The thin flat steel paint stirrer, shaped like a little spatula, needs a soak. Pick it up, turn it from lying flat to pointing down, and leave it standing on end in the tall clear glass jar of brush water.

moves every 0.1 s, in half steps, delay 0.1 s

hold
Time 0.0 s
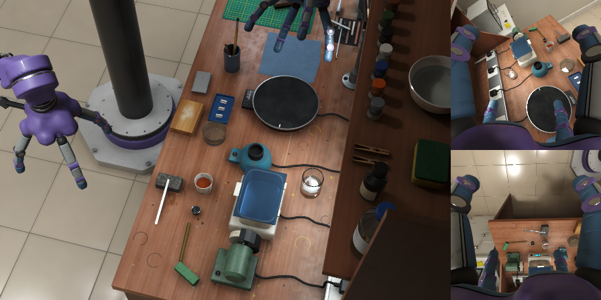C559 R397803431500600500587500549195t500390679i609500679m500609679r391500679 L534792504468547418407468518196t500610679i610500679m500390679r390500679

Ri503500499r497500499
Ri513500494r487500494
Ri523500489r477500489
Ri526500486r474500486
Ri522500486r478500486
Ri516500488r484500488
hold
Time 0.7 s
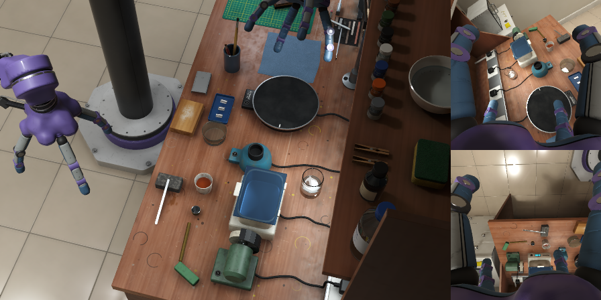C559 R397803431500600500587500549195t500390679i639500664m500609679r361500664 L534792504468547418407468518196t500610679i610500679m500390679r390500679

hold
Rt500501500m500499500
R506504501502502498500t500512500m500488500
R515510501501506496500
R523516501500508492500t500511500m500489500
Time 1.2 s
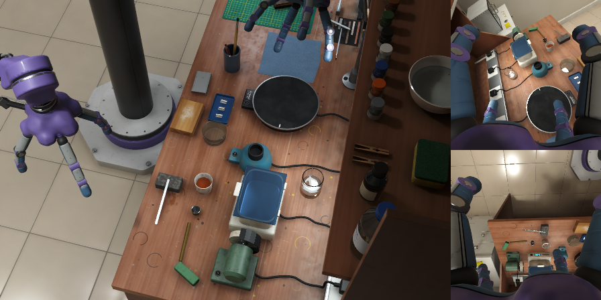C559 R398804431501600501588498547180t500400679i646500658m500600679r354500658 L534792504468547418407468518196t500610679i610500679m500390679r390500679

R529522502502510489500t500507499m500490499
R533524503501512487500t500505500m500489500
R535526503501514487500t500505500m500489500
R535526501503514485500t500506500m500488500
R537526501503512485500t500508500m500489500
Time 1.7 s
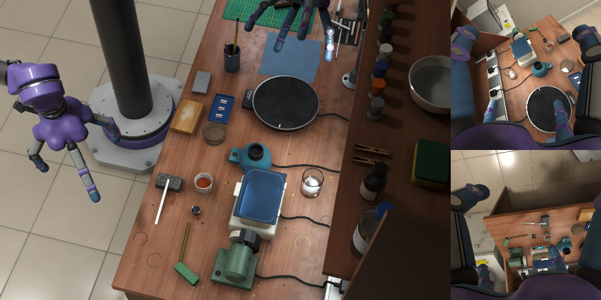C559 R407810431512599502592488537155t500409679i646500658m500584679r354500658 L534792504468547418407468518196t500610679i610500679m500390679r390500679

R537524501501512485500t500508500m500489500
R537526502501512485500t500508500m500488500
R537526501501514485500t500508500m500488500
R537528501501514487500t500508500m500488500
R537528501501512485500t500508500m500488500
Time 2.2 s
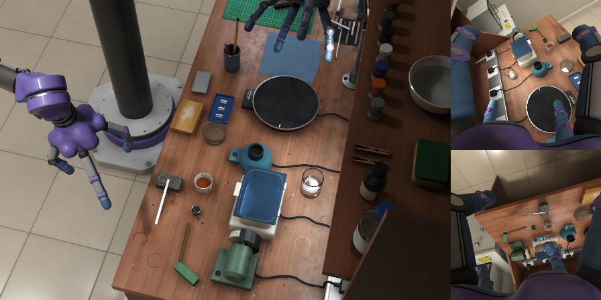C559 R418817431525597501594476526125t500422679i646500658m500567679r354500658 L534792504468547418407468518196t500610679i610500679m500390679r390500679

R537526501501512485500t500508500m500488500
R537526501501512485500t500510500m500488500
R537526501501514485500t500512500m500488500
R535528501501514485500t500512500m500487500
R535528501501512485500t500512500m500487500
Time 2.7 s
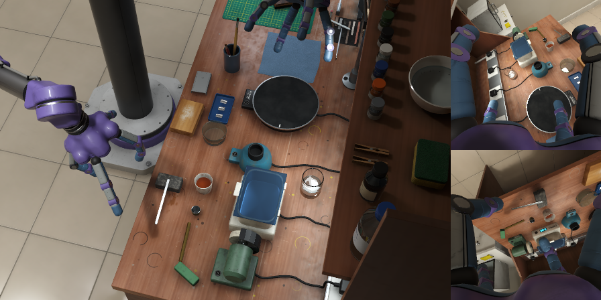C559 R428824431537593499592464514092t500438679i646500658m500550679r354500658 L534792504468547418407468518196t500610679i610500679m500390679r390500679

R537528501501512485500t500512500m500487500
R535526501501512485500t500512500m500487500
R533528499501514485500t500512500m500487500
R533530501501514485500t500512500m500487500
R529538502501512487500t500512500m500486500
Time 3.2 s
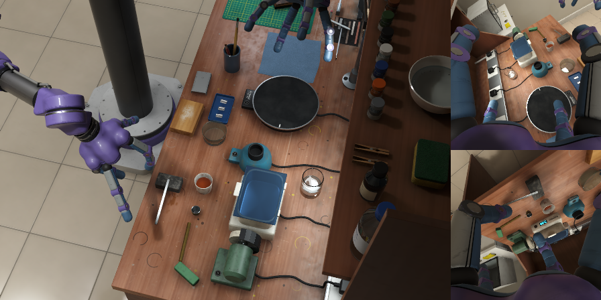C559 R437832431548588495588452503055t500456679i646500658m500531680r354500658 L534792504468547418407468518196t500610679i610500679m500390679r390500679

R524544505502510489500t500513500m500493499
R516550507503508493500t500513500m500494499
R512554510503508493500t500513500
R512554508503508493500t500504499m500498499
R512554510503508495500t500506496i498500501m500488494r502500501
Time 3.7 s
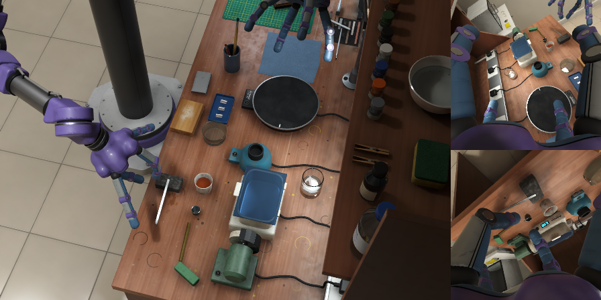C559 R442845433554584494584446495027t500475679i646500658m500522679r354500658 L534792504468547418407468518196t500610679i610500679m500390679r390500679

R512550510503506495500t500504500i500500499m500499500r500500499
R510546508501506496500t500507497i498500501m500492496r502500501
R507536507501506496500t500513494i495500504m500484491r505500504
R505530505t500501501i502500499m500504502r498500499
R505522505500504498500t500501500i500500501m500499499r500500501
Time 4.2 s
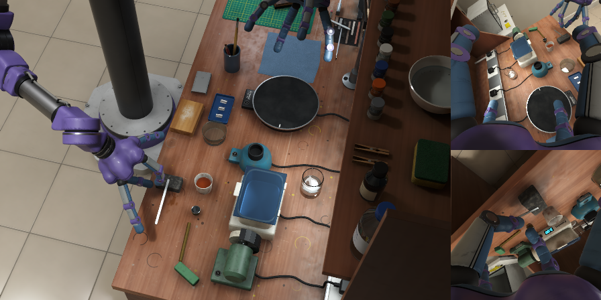C559 R445856435556582493582443489002t500486674i642500660m500507672r358500660 L534792504468547418407468518196t500610679i610500679m500390679r390500679

R503514504t500504498i495500504m500495497r505500504
R500506502t500497503i501500499m500508504r499500499
Rt500495504
hold
hold
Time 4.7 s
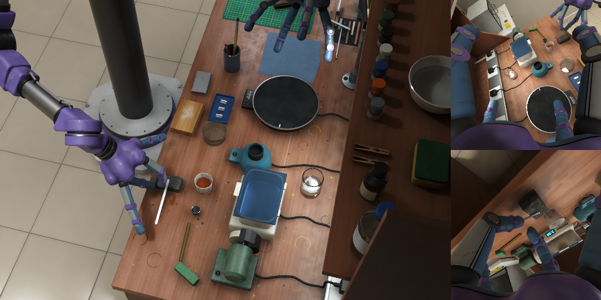C559 R445858435557582492581443489020t500480679i645500658m500519678r355500658 L534792504468547418407468518196t500610679i610500679m500390679r390500679

R504502499502500500500t500498500m500503501
R506506499
R506508499
R506510499
R506508499
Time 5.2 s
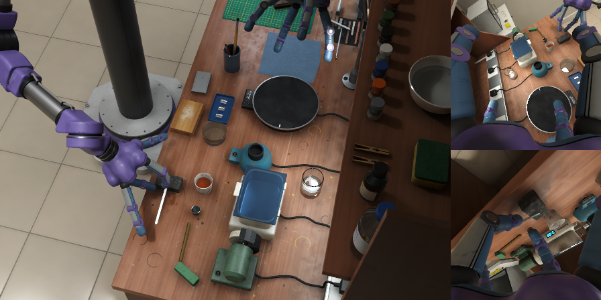C559 R446859435557582492581443488024t500478679i646500658m500522679r354500658 L534792504468547418407468518196t500610679i610500679m500390679r390500679

R506508499
hold
hold
hold
R506512499
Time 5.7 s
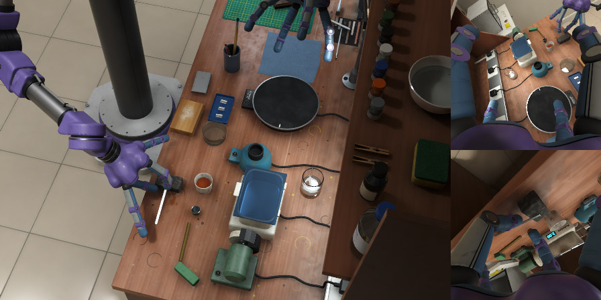C559 R447860435557582492581443488024t500478679i646500658m500522679r354500658 L534792504468547418407468518196t500610679i610500679m500390679r390500679

R513524495
R516524497
R510518498498500500500
R506510499
R504506499
